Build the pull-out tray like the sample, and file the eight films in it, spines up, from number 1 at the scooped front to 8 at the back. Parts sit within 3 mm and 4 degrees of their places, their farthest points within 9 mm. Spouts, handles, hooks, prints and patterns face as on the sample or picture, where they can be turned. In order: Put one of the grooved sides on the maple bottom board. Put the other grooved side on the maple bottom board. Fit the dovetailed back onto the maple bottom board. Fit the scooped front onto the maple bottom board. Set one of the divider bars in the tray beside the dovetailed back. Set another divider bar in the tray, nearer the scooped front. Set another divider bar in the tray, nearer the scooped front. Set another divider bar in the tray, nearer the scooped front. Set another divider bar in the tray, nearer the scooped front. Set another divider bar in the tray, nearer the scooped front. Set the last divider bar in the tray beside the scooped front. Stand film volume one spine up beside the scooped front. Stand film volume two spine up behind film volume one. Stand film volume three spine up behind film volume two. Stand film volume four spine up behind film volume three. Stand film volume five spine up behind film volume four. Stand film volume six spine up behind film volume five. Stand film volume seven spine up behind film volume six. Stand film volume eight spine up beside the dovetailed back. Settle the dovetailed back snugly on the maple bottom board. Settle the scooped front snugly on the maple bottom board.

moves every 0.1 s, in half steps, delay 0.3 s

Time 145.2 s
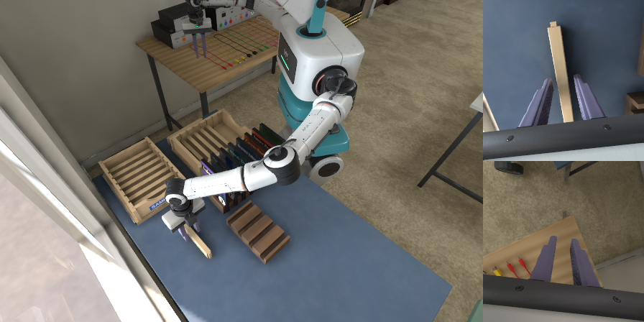C550 R447681571500600500401500484025e511628607 L452729357500600500574500568038e524639361

hold
hold
hold
hold
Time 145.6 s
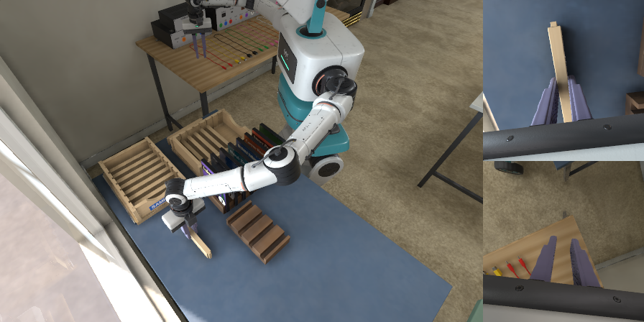C550 R447681571500600500401500484025e511628607 L452729357500600500574500568017e524639361

hold
L500488500
L500472500
L499448504
L501430513
L505416528
Re500502500 L510410546e515452489
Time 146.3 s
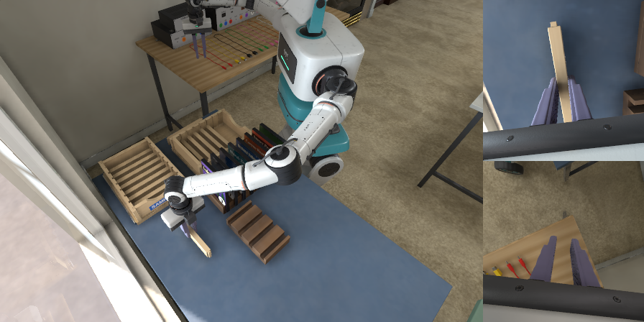C550 R447681571500600500401500484025e511628607 L452723357500600500574500568017e525636360

L511412561
L516418569
L515424573
L515424573
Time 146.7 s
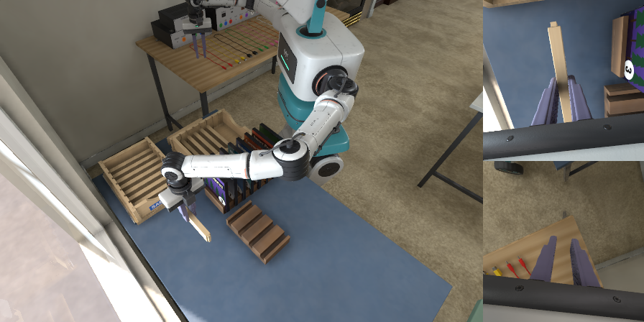C550 R447681571500600500401500484025e511628607 L454704366500600500574501568017e528626357

L516426576
L516428579499500497500
L517436585
L518448590
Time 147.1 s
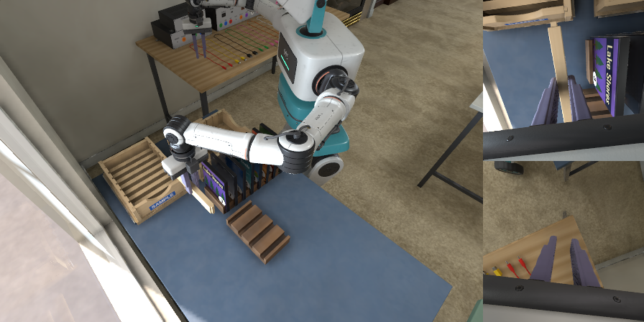C550 R447681571500600500401500484025e511628607 L458687383500600500574501568017e529619358

L519468596e475472526
L520484601498502499500
L522494605
L522498605
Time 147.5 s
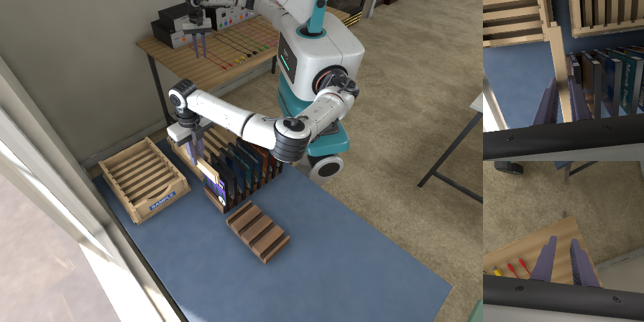C550 R447681571500600500401500484025e511628607 L462676403501600499574500568017e524613362

L521500604501500498500
L521500604499500497500
L521500607
L522500605e461486563
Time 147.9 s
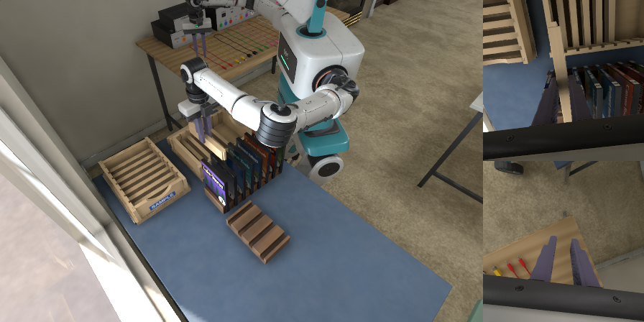C550 R447681571500600500401500484025e511628607 L467675426501600497574501567017e515610371

L522506602501502498500e464488567
L520514601
L518532597500500500500
L518552590
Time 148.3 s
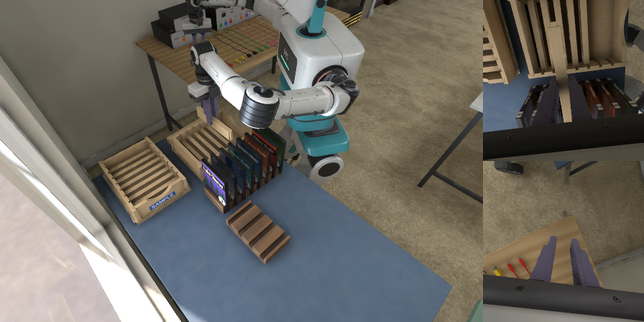C550 R447681571500600500401500484025e511628607 L472675449503600497575500567017e506607386

L517568577
L512578564
L508580544
L505572528
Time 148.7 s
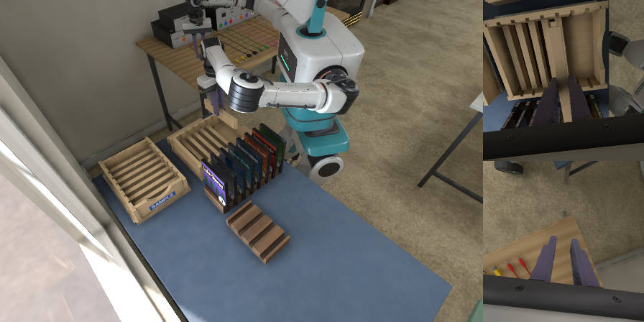C550 R447681571500600500401500484025e511628607 L476686469503600496575500567017e499611402

L504552512
L502532504
L500514500
hold
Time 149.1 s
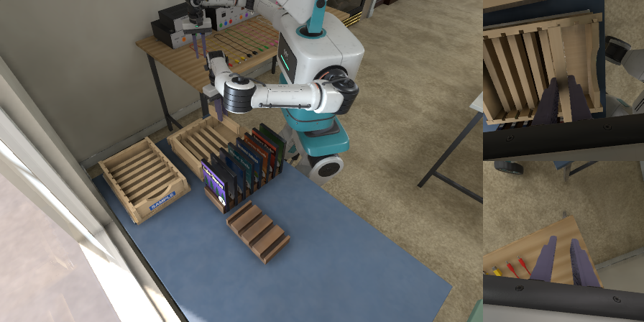C550 R447681571500600500401500484025e511628607 L477702477503600496575500567017e496620408

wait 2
L503502499
L503504499
L503508499
L501510498
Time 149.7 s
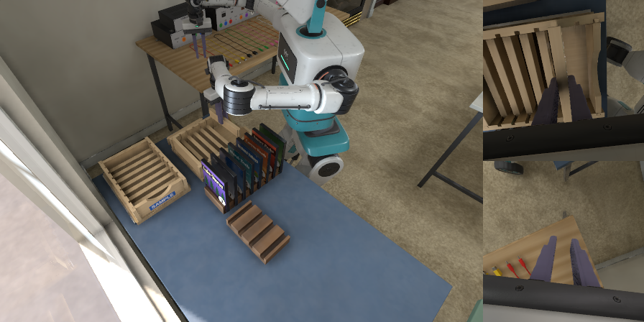C550 R447681571500600500401500484025e511628607 L477704477503600497575500567017e496621408

L500510500
L499508502
L499506502
L498504503
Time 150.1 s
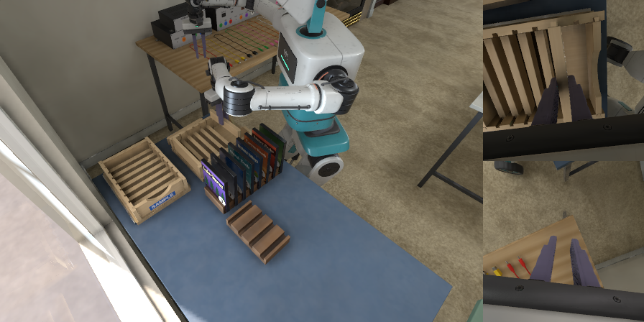C550 R447681571500600500401500484025e511628607 L478706476503600497575500567017e496622408

L499506502502500501500
L499510502503500502500
L500516500505500503500
L501520498503500502500
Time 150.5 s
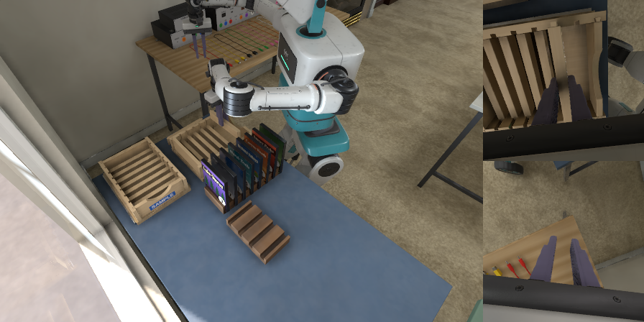C550 R447681571500600500401500484025e511628607 L477707477503600497575500567017e496622408

L500518500
hold
hold
hold
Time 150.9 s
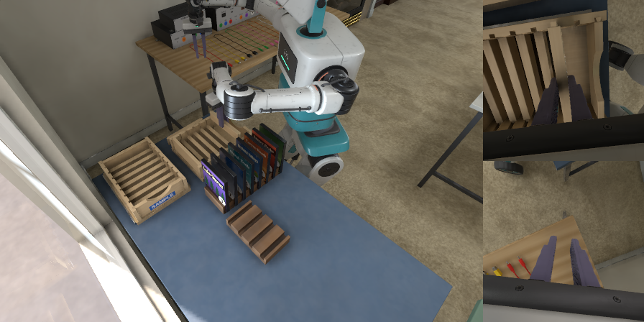C550 R447681571500600500401500484025e511628607 L478709476500600500575500566017e496623406

L500518500
L500530500
L500544500
L500556500
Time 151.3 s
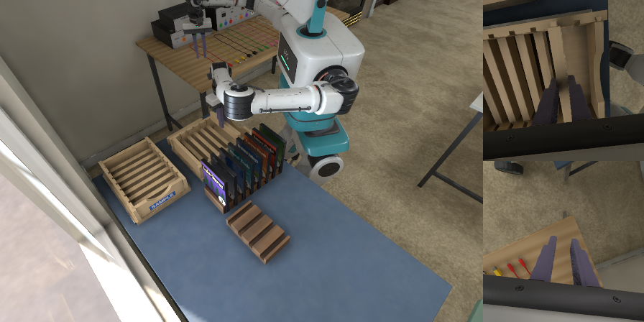C550 R447681571500600500401500484025e511628607 L478710476500600500575500566017e496624406

L499562502
L500562500
L499550502e499518509
L500536500500500500500e499512509
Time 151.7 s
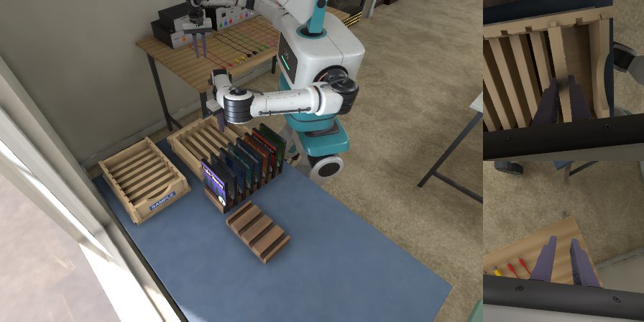C550 R447681571500600500401500484025e511628607 L478719476500600500575500566017e495629407

L500520500
hold
hold
hold
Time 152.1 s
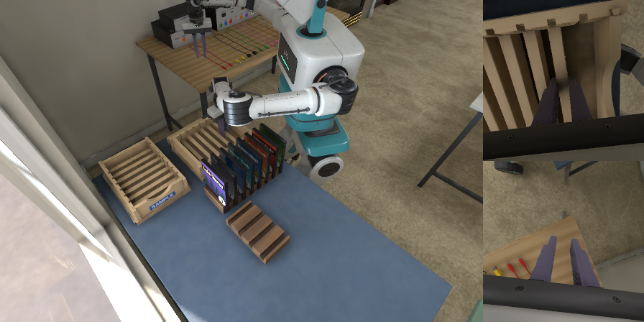C550 R447680571500600500401500484025e511628607 L477725477500600500575500566017e495631409

L500508500
L500504500500500500510
L500502500500500500508
hold
hold
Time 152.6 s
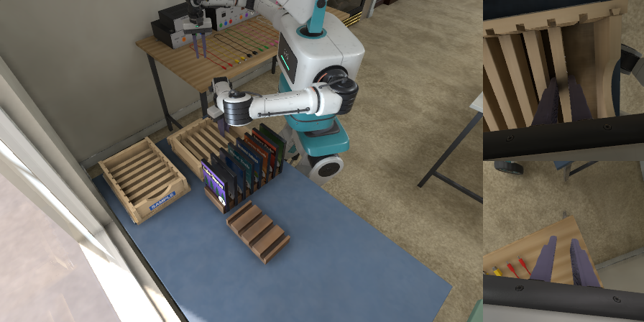C550 R447681571500600500401500484025e511628607 L477725477500600500575500566017e495631408

hold
hold
hold
hold
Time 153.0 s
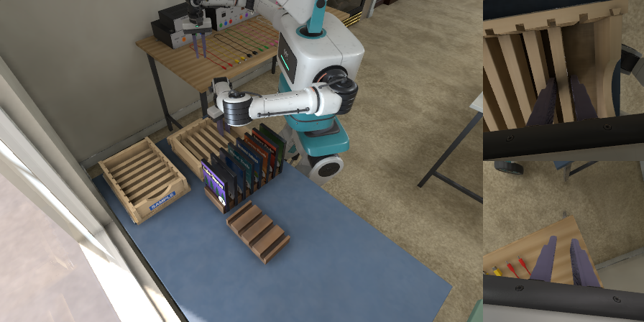C550 R447681571500600500401500484025e511628607 L477725477500600500575500566025e495631408

R499492494500502500513 L500488500
R497482486500504500500 L500472500
R492482465500510500500 L499448497
R487488445500518500500 L500428490500500500513
R483492423500526500500 L496412473
R480498406500530500500 L493408457
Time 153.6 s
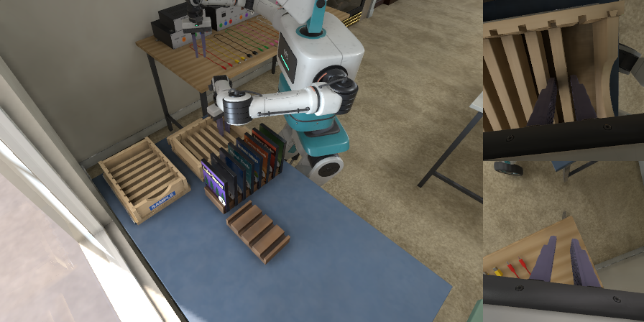C550 R446678569500600500401500487038e509628605 L478720476500600500575500566025e495628407

R478500398500532500500e442490450 L492412441e512474469
R478502398500534500500 L492418431e530456436
R477502399500534500500 L490422423
R479508400499534502500 L491428418
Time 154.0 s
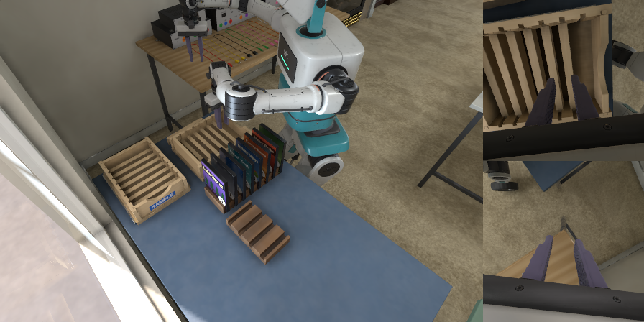C550 R442677551501600500400501507038e497626596 L476701469499600500575500566038e499618397

R479524403499534502500 L490440413
R480540409500532500500 L488452404
R480556416500528500500 L485472398
R483566423501526503500 L486488393
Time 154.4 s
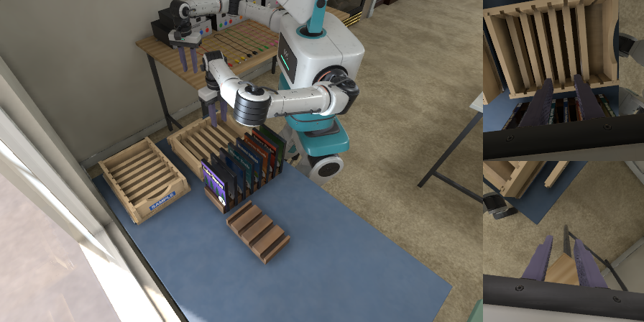C550 R437678528500600500406500533038e485626582 L474684452499600501575500566038e508610382

R485572427499524502500 L485496391
R484572428499524502500 L485500391e548506451
R483574430499524502500 L484502392
R484572431499522502500 L484500392
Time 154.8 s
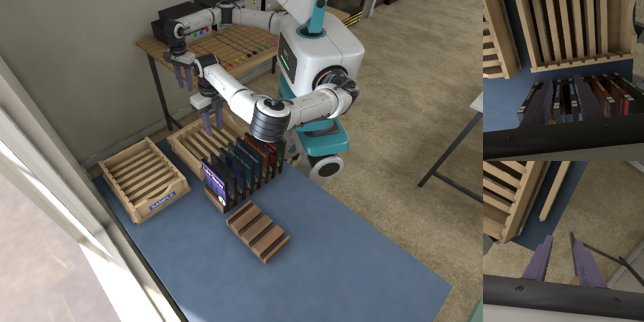C550 R433691510500600500415500552038e478632567 L471678429500600501575500566038e519611368

R485564437499520502500 L485500391
R489552446499516502500 L485500391
R492536463499512502500 L487500392
R495522479 L487502392
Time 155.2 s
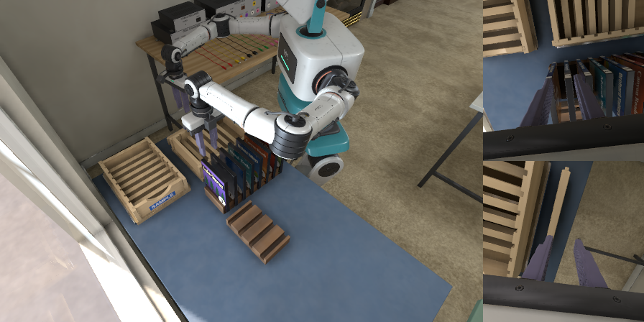C550 R430708494501600500426500567038e474639552 L468678405500600501575500566038e529614358

R497510491499502502500 L486506393
L485512395e513504492
L485528398
L487546406
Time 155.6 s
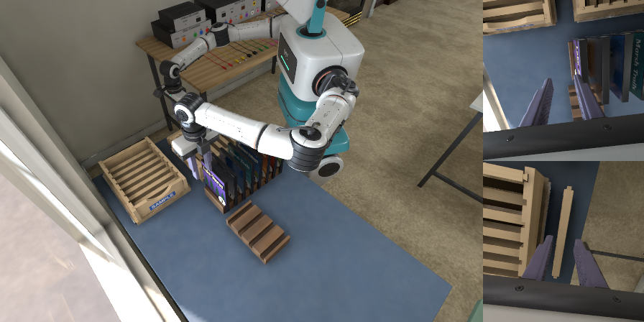C550 R428715487500600500431500572038e474642546 L465679380500600501575499566038e536617354

L490558423
L491556438
L494542459
L496526478
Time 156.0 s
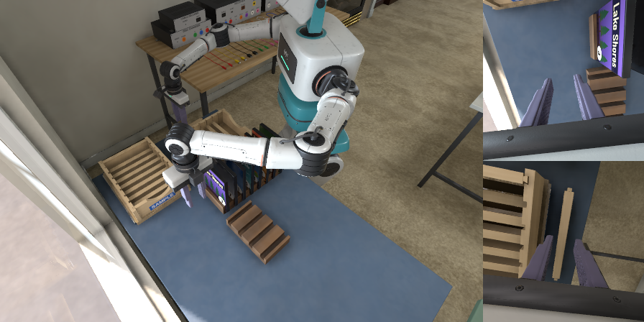C550 R428715487500600500431500572038e474642547 L462687359500600501575499566038e536620353

L498512492
hold
hold
hold
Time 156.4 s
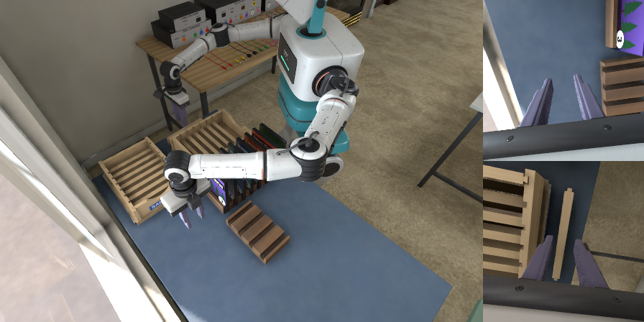C550 R428715487500600500431500572038e474642547 L461695351500600500575500566038e536623353

R502508501501500498497
R504516501
R504532501500502500500
R504544501
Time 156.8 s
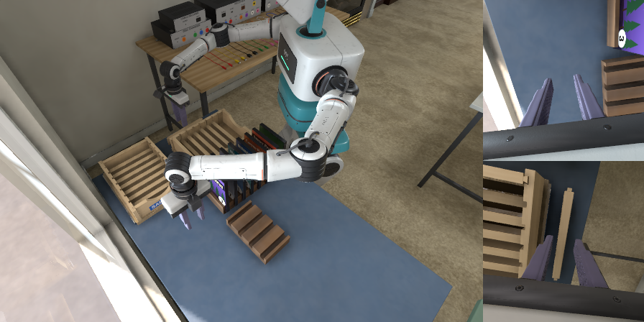C550 R428715487500600500431500572038e474642546 L461695351500600500575500566038e536623353

R503548499
R500544500502500501500
R500534500
R500520500500500500500
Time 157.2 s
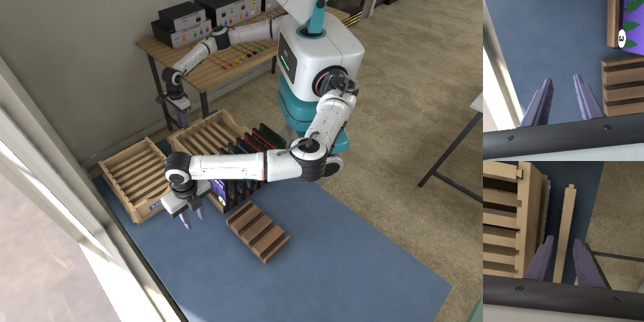C550 R429724487500600500432500573035e475646546 L461695351500600500575500566038e536623353

R500510500
hold
hold
R500500500500500500465
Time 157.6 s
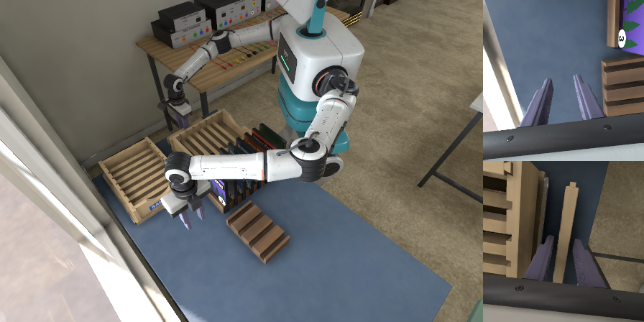C550 R429729487500600501432500573035e475649545 L461695351500600500575500566038e536623353

hold
hold
hold
hold
hold
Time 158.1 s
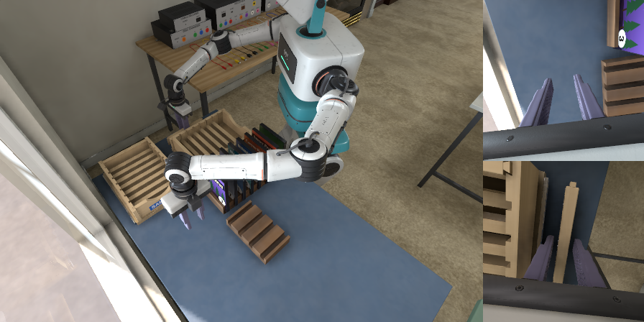C550 R429729487500600501432500573023e475649545 L461695351500600500575500566038e536623353

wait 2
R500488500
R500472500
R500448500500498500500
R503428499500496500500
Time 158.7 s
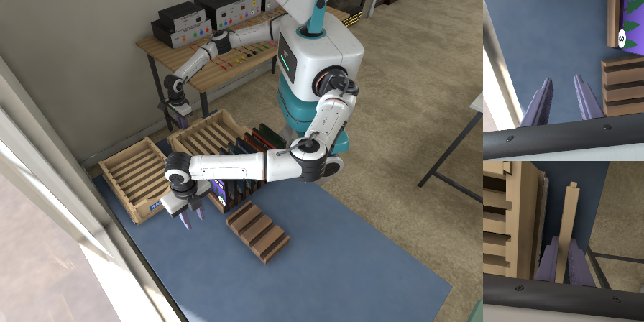C550 R429728487500600501432500573017e475648545 L461695351500600500575500566038e536623353

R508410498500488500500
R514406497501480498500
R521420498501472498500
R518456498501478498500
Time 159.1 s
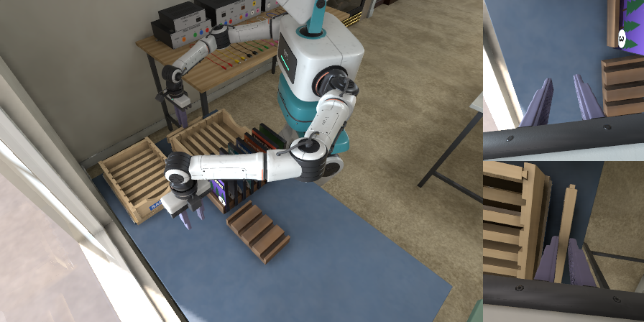C550 R430713487500600500428500570001e474641548 L461695351500600500575500566038e536623353

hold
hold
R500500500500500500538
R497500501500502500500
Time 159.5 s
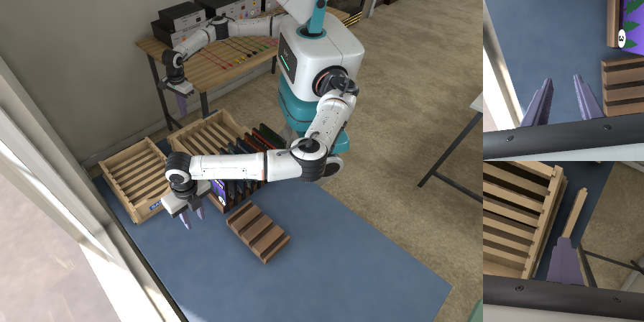C550 R433702487500600501419499559000e474636549 L461695351500600500575500566038e536623353

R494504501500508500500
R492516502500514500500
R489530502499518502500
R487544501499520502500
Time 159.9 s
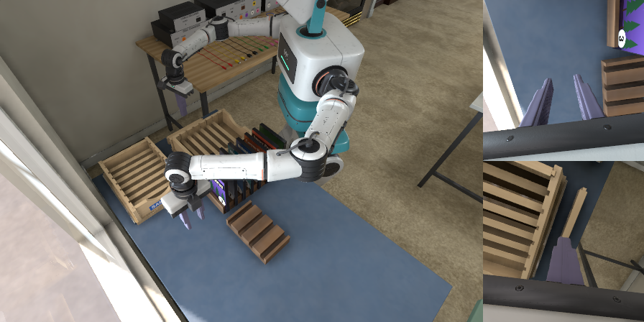C550 R433702487500600501421500561000e474636549 L461695351500600500575500566038e536623353

R487550501498520499500
R492540502498516499500
R494524501499510502500
R497512501
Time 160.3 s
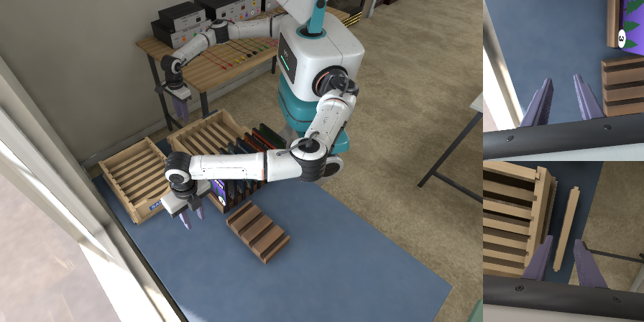C550 R430711487501600500430500572038e474640548 L461695351500600500575500566038e536623353

hold
R500500500
hold
hold
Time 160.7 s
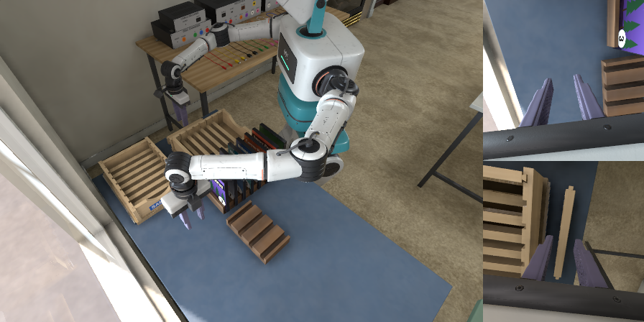C550 R429715487500600500434500575038e474642547 L461695351500600500575500566038e536623353

R500506500
R500516500
R500532500
R500542500
R500548500
R500546500
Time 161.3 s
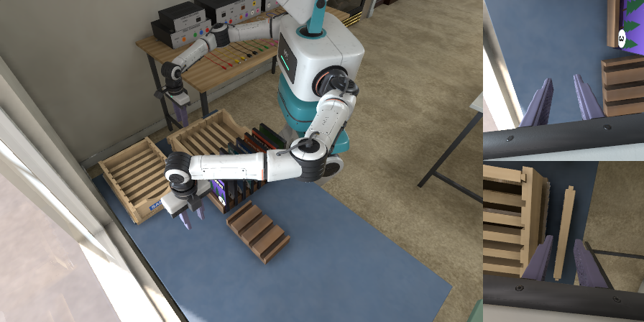C550 R429717487500600500434500575038e474644547 L461695351500600500575500566038e536623353

R500534500
R500520500
hold
R500502500
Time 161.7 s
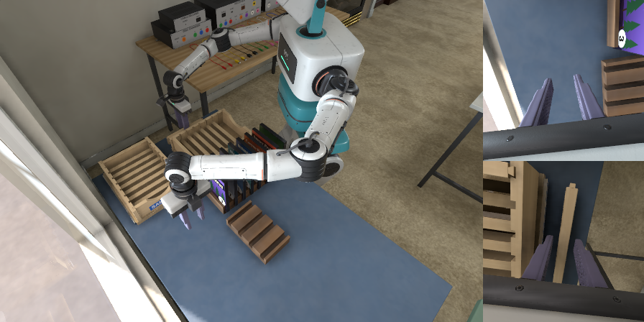C550 R429727487500600500434500575038e475648546 L461695351500600500575500566038e536623353

R500500500500500500462
hold
hold
hold
hold
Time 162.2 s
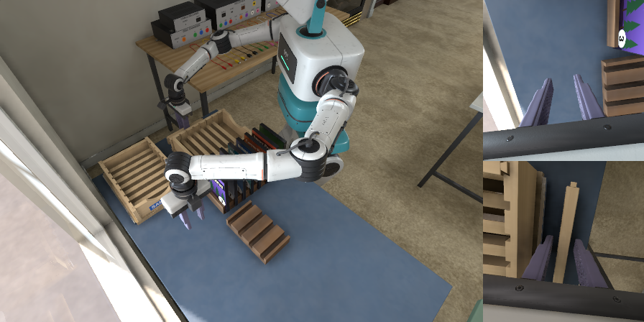C550 R429729487500600500434500575038e475649546 L461695351500600500575500566038e536623353

hold
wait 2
R500488500
R500472500
R501446498500498500500
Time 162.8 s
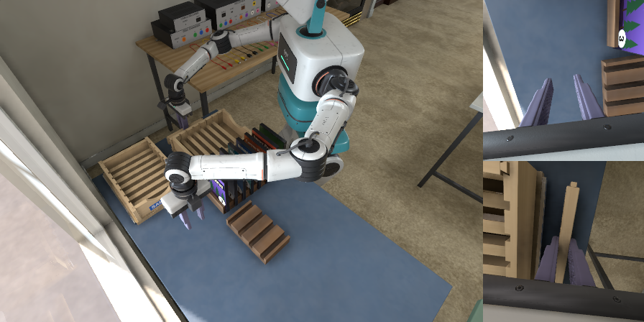C550 R429729487500600500434500575017e475649546 L461695351500600500575500566038e536623353

R504426498501494498500
R506408499501488498500
R513402499501478498500
R523416499500470500500
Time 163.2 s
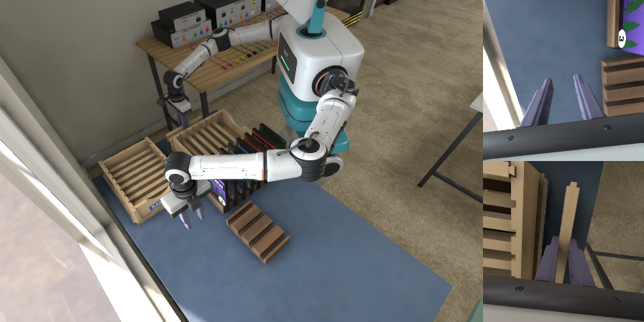C550 R430721487500600500433500574017e474644547 L461695351500600500575500566038e536623353

R532440495501466498500
R539468496501464498500
R546488493501462498500
R553496493501462498500
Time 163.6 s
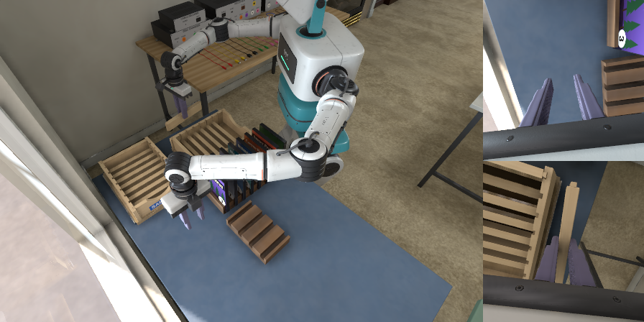C550 R433701487500600500420500560017e474635550 L461695351500600500575500566038e536623353

R558498494501464498500
R558500494501464498500
R558500494501462498500
R559500492501462498500
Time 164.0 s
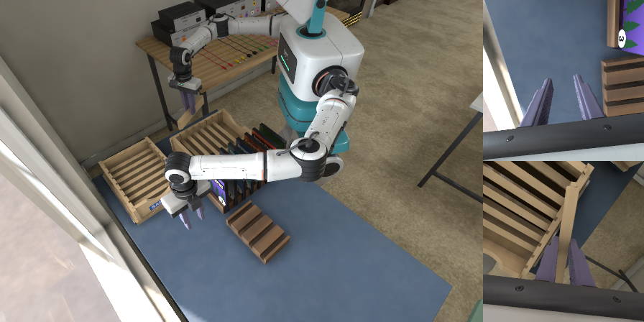C550 R444698485500600501406500535017e474635554 L461695351500600500575500566038e536623353

R559500492501464498500
R559500492501464498500
R559500492501462498500
R559500492501462498500
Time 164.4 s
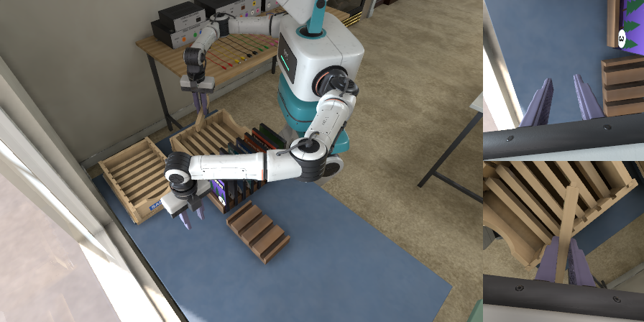C550 R457698484500600502400500506017e475635555 L461695351500600500575500566038e536623353

R556500492500464500500
R556500492500464500500
R553500493503462499500
R545500495503462499500
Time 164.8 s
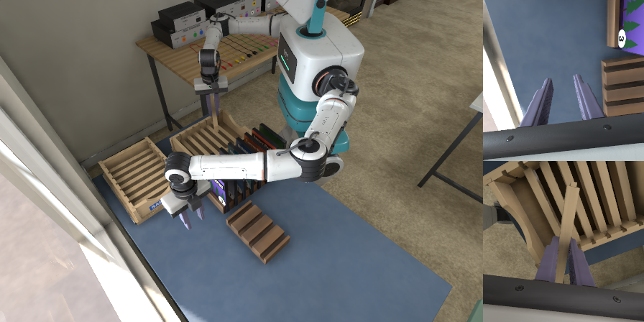C550 R470699482499600503403500477017e475635555 L461695351500600500575500566038e536623353

R538498494500464500500
R529498496500468500500
R519500496501472498500
R511508498501480498500
